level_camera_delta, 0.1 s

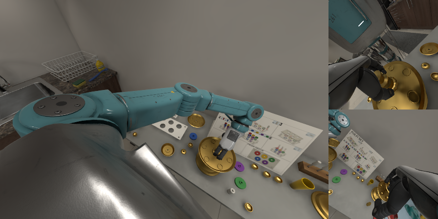R 516 283 -83, 0 100 0, 59 0 81, 34, tips 15 13 110, 15 81 111, 6 43 75. L 264 518 219, 0 100 0, 59 0 81, 46, tips 16 -17 124, 23 -78 125, 5 -77 125. Base. Head 48 47. Camera 696, 0 73 68, 100 0 0

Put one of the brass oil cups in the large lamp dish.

R500500500500500500499t500500499i500501500m500500500 L500500500500500500504t499503500i501499500m500498500 B500500500
